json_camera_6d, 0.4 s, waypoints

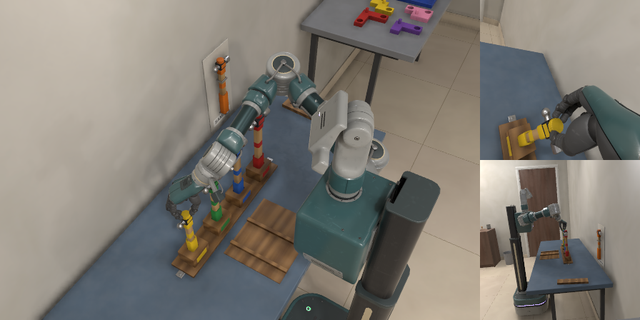R -156 152 1299, 0 67 75, -98 14 -13, 19, tips 14 30 124, 24 63 125, 6 64 125, -10 40 62, -21 40 56. Base. Camera 1304, -4 -67 -74
{"arm": {"position": [-0.156, 0.152, 1.299], "rotation": [0.187, 0.734, -0.653, -0.982, 0.137, -0.126], "gripper": 0.019, "thumb": [0.014, 0.030, 0.124], "index": [0.024, 0.063, 0.125], "middle": [0.006, 0.064, 0.125], "ring": [-0.010, 0.040, 0.062], "little": [-0.021, 0.040, 0.056]}, "base": [0.000, 0.000, 0.000]}

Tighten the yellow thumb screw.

{"arm": {"position": [-0.157, 0.153, 1.299], "rotation": [-0.616, 0.602, -0.507, -0.787, -0.467, 0.402], "gripper": 0.004, "thumb": [0.017, 0.042, 0.120], "index": [0.022, 0.057, 0.123], "middle": [0.006, 0.058, 0.123], "ring": [-0.010, 0.041, 0.057], "little": [-0.021, 0.041, 0.053]}, "base": [0.000, 0.000, 0.000]}
